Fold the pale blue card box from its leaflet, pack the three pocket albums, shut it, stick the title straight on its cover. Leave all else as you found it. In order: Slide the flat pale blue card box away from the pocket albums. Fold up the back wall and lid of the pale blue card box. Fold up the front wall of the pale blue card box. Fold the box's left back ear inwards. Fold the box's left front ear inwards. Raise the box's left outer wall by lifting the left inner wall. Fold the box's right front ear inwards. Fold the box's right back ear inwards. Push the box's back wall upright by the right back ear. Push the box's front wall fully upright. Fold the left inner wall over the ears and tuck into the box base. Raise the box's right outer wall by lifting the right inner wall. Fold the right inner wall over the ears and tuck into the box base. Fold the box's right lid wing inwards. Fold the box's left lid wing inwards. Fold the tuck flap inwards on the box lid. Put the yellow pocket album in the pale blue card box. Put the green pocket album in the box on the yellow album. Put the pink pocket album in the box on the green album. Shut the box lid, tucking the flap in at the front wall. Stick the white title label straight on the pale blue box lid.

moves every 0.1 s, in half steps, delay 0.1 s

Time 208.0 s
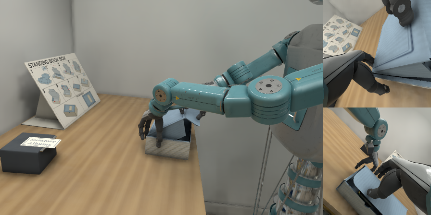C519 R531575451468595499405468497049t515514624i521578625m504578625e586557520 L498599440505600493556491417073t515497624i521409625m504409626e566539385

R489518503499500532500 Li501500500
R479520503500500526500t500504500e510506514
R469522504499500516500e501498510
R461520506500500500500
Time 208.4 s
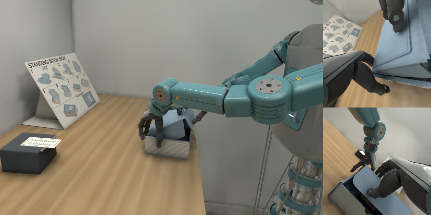C519 R528578451450587498413450497049t515514625i521578625m504578625e590560524 L498599440505600492556491418074t515497624i521408625m504409626e566539385

R462522504500500486500t501505499
R477528502501500484500 Li501502500
R494536501500500488500
R503538499501500484500
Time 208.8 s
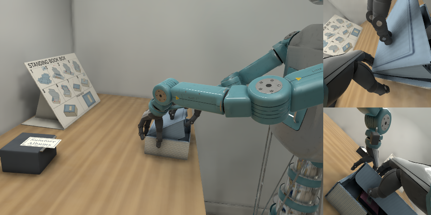C519 R523583452458591498410458497047t515516624i521578625m504578625e588559523 L498599440505600493556491418074t515497624i521408625m504409626e566539385

R503534499502500475500i500499500 Li501503500
R500524500501500479500 Li501503501
Rt499507499i500498500
Rt499510499i500496500m500498500
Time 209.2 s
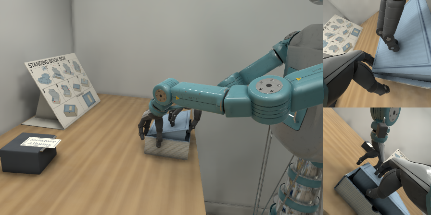C519 R524588452468595499405468496051t516512624i521578625m504579625e588559522 L498599440505600492556491418074t515497624i521408625m504409626e566539385

Rt499510499 Li501504500
R499508502500500496500
R504506500501502484500 Li501504500
R513506499502502471500
R515508498502500466500
